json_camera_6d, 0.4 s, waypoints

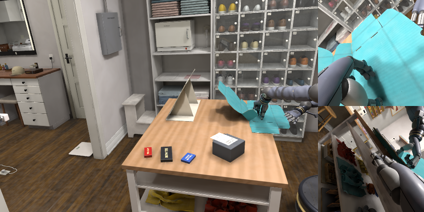R 889 145 1652, -52 83 21, -64 -21 -74, 29, tips 55 104 75, 27 143 97, 5 153 102, -18 145 97, -40 122 85. L 670 64 1562, -3 92 38, -17 37 -91, 48, tips 15 -15 125, 24 -77 125, 7 -79 126, -10 -40 66, -22 -39 60. Base. Camera 1523, -7 -93 -36
{"right": {"position": [0.889, 0.145, 1.652], "rotation": [0.575, 0.517, -0.634, -0.635, -0.207, -0.744], "gripper": 0.029, "thumb": [0.055, 0.104, 0.075], "index": [0.027, 0.143, 0.097], "middle": [0.005, 0.153, 0.102], "ring": [-0.018, 0.145, 0.097], "little": [-0.040, 0.122, 0.085]}, "left": {"position": [0.670, 0.064, 1.562], "rotation": [0.985, 0.094, -0.147, -0.172, 0.374, -0.911], "gripper": 0.048, "thumb": [0.015, -0.015, 0.125], "index": [0.024, -0.077, 0.125], "middle": [0.007, -0.079, 0.126], "ring": [-0.010, -0.040, 0.066], "little": [-0.022, -0.039, 0.060]}, "base": [0.000, 0.000, 0.000]}

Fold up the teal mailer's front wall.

{"right": {"position": [0.887, 0.133, 1.649], "rotation": [0.572, 0.511, -0.642, -0.646, -0.202, -0.737], "gripper": 0.029, "thumb": [0.056, 0.104, 0.074], "index": [0.027, 0.143, 0.096], "middle": [0.005, 0.153, 0.103], "ring": [-0.018, 0.144, 0.097], "little": [-0.040, 0.122, 0.085]}, "left": {"position": [0.671, 0.084, 1.566], "rotation": [0.984, 0.088, -0.158, -0.179, 0.363, -0.914], "gripper": 0.050, "thumb": [0.015, -0.016, 0.125], "index": [0.024, -0.082, 0.126], "middle": [0.007, -0.079, 0.125], "ring": [-0.010, -0.040, 0.066], "little": [-0.021, -0.039, 0.060]}, "base": [0.000, 0.000, 0.000]}
